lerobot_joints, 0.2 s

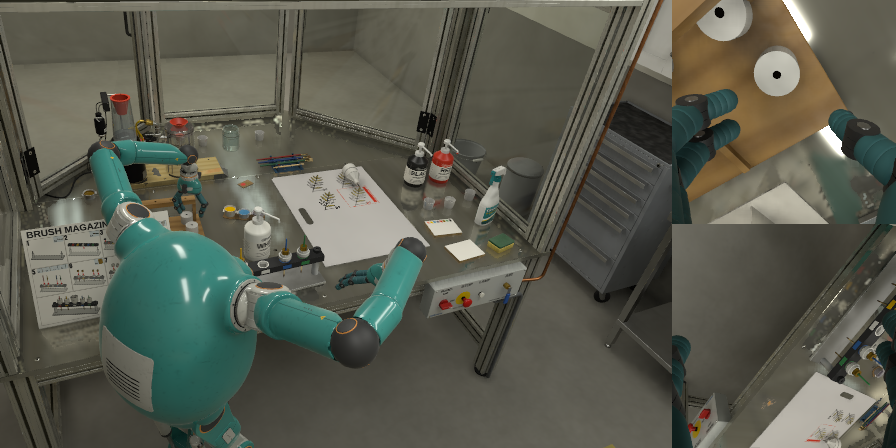R joints 74 132 -58 121 143 -83 -90, 243 -380 344, 4 41 -91, -20 90 39, 126, tips 0 -75 146, 12 74 147, -12 74 147. L joints 77 87 -83 89 -80 72 -55, 446 465 116, 0 -1 -100, 30 -96 1, 62, tips 0 40 146, 12 -39 146, -12 -39 147. Torso joints 487. Base. Camera -732 -820 1334, 71 40 -58, 56 -82 11
{"right_j1.pos": 73.5, "right_j2.pos": 131.6, "right_j3.pos": -58.1, "right_j4.pos": 121.0, "right_j5.pos": 143.3, "right_j6.pos": -83.3, "right_j7.pos": -89.7, "right_grip.pos": 100, "right_thumb_x.pos": 0.0, "right_thumb_y.pos": -74.9, "right_thumb_z.pos": 145.6, "right_index_x.pos": 11.5, "right_index_y.pos": 73.7, "right_index_z.pos": 146.7, "right_middle_x.pos": -11.5, "right_middle_y.pos": 73.7, "right_middle_z.pos": 146.7, "left_j1.pos": 76.5, "left_j2.pos": 86.8, "left_j3.pos": -83.2, "left_j4.pos": 89.3, "left_j5.pos": -79.8, "left_j6.pos": 72.0, "left_j7.pos": -55.2, "left_grip.pos": 49, "left_thumb_x.pos": 0.0, "left_thumb_y.pos": 39.9, "left_thumb_z.pos": 145.7, "left_index_x.pos": 11.5, "left_index_y.pos": -38.9, "left_index_z.pos": 146.4, "left_middle_x.pos": -11.5, "left_middle_y.pos": -38.7, "left_middle_z.pos": 146.7, "t1.pos": 487.4, "forward.pos": 0.0, "left.pos": 0.0, "turn_left.pos": 0.0}

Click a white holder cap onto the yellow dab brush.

{"right_j1.pos": 73.5, "right_j2.pos": 131.5, "right_j3.pos": -58.0, "right_j4.pos": 121.0, "right_j5.pos": 143.3, "right_j6.pos": -83.3, "right_j7.pos": -89.7, "right_grip.pos": 100, "right_thumb_x.pos": 0.0, "right_thumb_y.pos": -74.9, "right_thumb_z.pos": 145.6, "right_index_x.pos": 11.5, "right_index_y.pos": 73.6, "right_index_z.pos": 146.8, "right_middle_x.pos": -11.5, "right_middle_y.pos": 73.6, "right_middle_z.pos": 146.8, "left_j1.pos": 75.6, "left_j2.pos": 85.8, "left_j3.pos": -83.3, "left_j4.pos": 88.0, "left_j5.pos": -80.0, "left_j6.pos": 71.1, "left_j7.pos": -55.8, "left_grip.pos": 50, "left_thumb_x.pos": 0.0, "left_thumb_y.pos": 40.4, "left_thumb_z.pos": 145.9, "left_index_x.pos": 11.5, "left_index_y.pos": -39.3, "left_index_z.pos": 146.5, "left_middle_x.pos": -11.5, "left_middle_y.pos": -39.5, "left_middle_z.pos": 146.7, "t1.pos": 487.3, "forward.pos": 0.0, "left.pos": 0.1, "turn_left.pos": 0.0}
